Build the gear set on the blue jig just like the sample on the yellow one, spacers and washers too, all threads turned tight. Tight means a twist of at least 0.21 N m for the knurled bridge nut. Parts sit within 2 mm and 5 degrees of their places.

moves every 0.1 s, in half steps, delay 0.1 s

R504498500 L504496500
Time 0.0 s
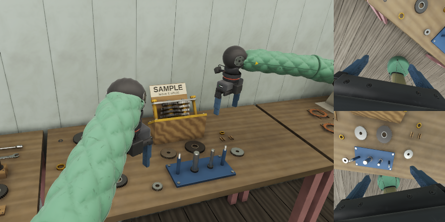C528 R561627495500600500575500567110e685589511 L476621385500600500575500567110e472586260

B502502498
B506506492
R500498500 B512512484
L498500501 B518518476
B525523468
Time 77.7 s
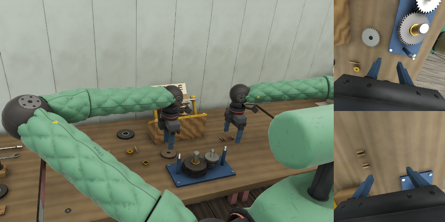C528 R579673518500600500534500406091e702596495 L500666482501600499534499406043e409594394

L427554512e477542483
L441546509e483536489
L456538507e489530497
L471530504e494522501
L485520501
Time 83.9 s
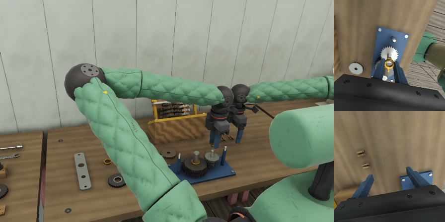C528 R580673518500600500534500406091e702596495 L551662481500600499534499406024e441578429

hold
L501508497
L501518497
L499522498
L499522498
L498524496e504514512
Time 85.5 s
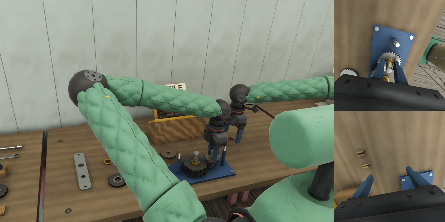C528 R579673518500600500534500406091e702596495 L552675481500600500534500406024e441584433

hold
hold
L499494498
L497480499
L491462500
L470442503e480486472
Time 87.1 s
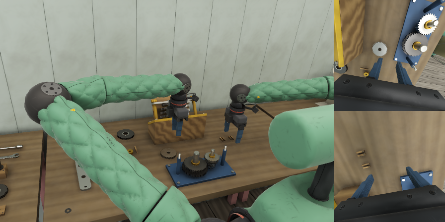C528 R580673518500600500534500406091e702596495 L510656496501600499534499406038e420586409

L407506552e486530499
L409510555e489530506
L411512554e491530509
L413514558e498528517
L415518561e502530524
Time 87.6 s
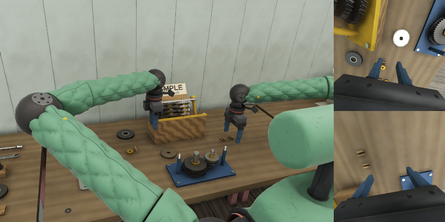C528 R579673518500600500534500406091e702596495 L483659512501600499534499406038e415593406

L420522563e505532531
L423526564503500501540e510530536
L424534566503500501540e514532543
L432536564501500502540e517538550
L443544558501500502540e520536550
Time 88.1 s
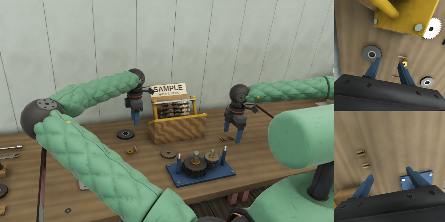C528 R579673518500600500534500406091e702596495 L464666528501600500534499406059e416599411

L454548550501500502525
L469548535
L483544523
L492532511
L499520503
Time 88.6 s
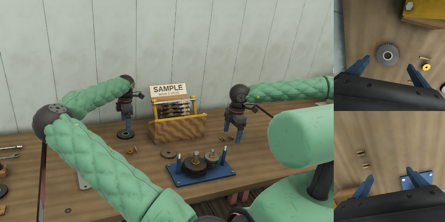C528 R579673518500600500534500406091e702596495 L453679540500600499534499406104e418606419

L501508497
L501500497
hold
hold
hold
L502508499
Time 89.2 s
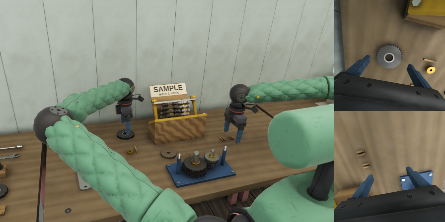C528 R579673518500600500534500406091e702596495 L452682541500600499534500406104e418608419

L502518499e509514518
L502530499e509516518
L499530498
L499528498
L499524498
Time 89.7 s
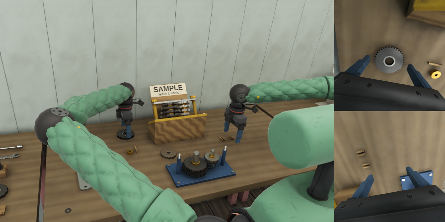C528 R579673518500600500534500406091e702596495 L452689541500600499534500406104e418611420

L501516497
L501508497
L501502497
hold
L501496497500500500460
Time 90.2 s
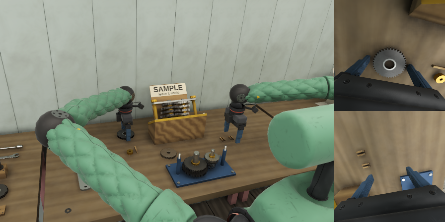C528 R579673518500600500534500406091e702596495 L453692541500600499534500406104e418612421

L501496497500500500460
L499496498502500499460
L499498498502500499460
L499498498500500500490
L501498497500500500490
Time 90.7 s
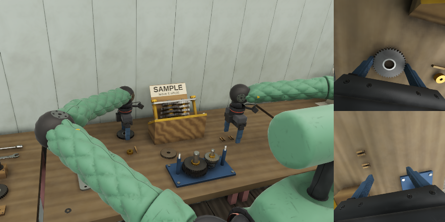C528 R579673518500600500534500406091e702596495 L453692541500600499534499406084e418612421

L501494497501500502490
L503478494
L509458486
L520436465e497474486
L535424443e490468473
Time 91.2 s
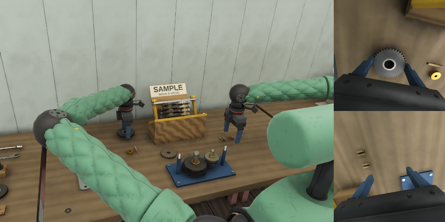C528 R579673518500600500534500406091e702596495 L454686538500600500534500406085e417609417

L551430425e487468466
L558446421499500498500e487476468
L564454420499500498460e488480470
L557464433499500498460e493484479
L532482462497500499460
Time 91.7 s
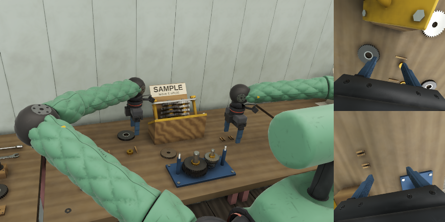C528 R579673518500600500534500406091e702596495 L469671519500600501534501406047e412600405

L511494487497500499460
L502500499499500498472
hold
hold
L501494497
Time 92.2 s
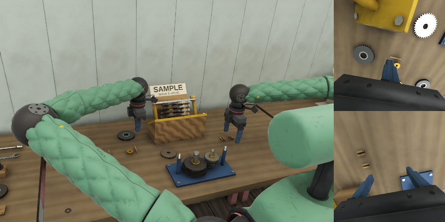C528 R579673518500600500534500406091e702596495 L470671517500600500534500406000e412599405

L496486502
L491482509
L479488525
L466498543
L455516556e519518544
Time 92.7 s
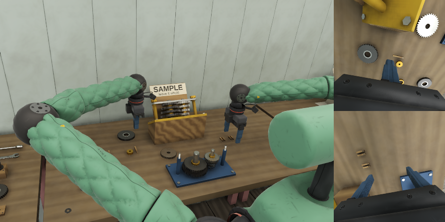C528 R579673518500600500534500406091e702596495 L466669523500600500534500406000e413600408

L451528560501500502540e522522549
L454532554501500502540e521528548
L462534543500500500540e518532542
L472530533503500501540
L482528521503500501540
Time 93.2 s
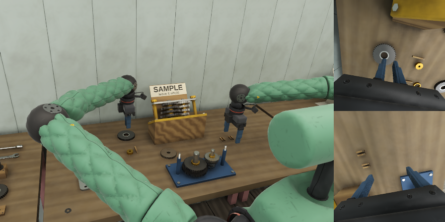C528 R579673518500600500534500406091e702596495 L455678536500600500534500406040e417605416

L490522510501500502540
L496514505500500500540
L500506500500500500524
hold
hold
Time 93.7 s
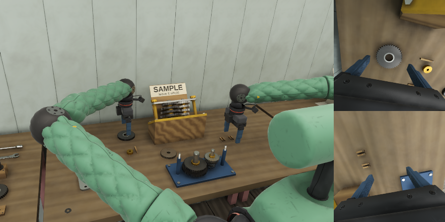C528 R579673518500600500534500406091e702596495 L454682538500600500534500406103e417607417

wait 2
L500508500
L500518500
L499528498
L501532497e507518517
L501530497
